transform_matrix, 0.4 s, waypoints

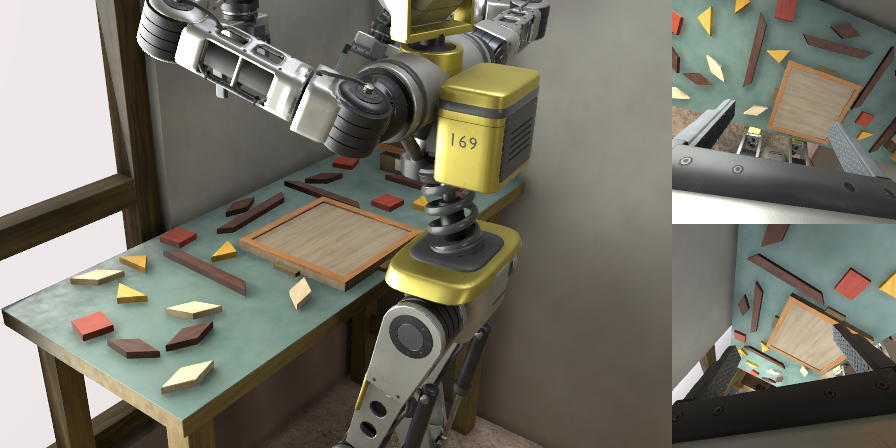R 377 -338 263, 19 42 -89, -80 -45 -38, 110. L 402 45 367, 0 0 -100, 0 -100 0, 110. Base. Camera -510 1144 782, 48 -75 -45, -84 -54 1
right matrix: 0.564 -0.804 0.188 0.377 -0.787 -0.455 0.417 -0.338 -0.250 -0.383 -0.889 0.263; gripper: 0.110
left matrix: 1.000 0.002 0.001 0.402 0.002 -1.000 -0.001 0.045 0.001 0.001 -1.000 0.367; gripper: 0.110
base: 0.000 0.000 0.000

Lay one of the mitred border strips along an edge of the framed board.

right matrix: 0.252 -0.960 0.121 0.422 -0.785 -0.130 0.606 -0.273 -0.566 -0.248 -0.786 0.185
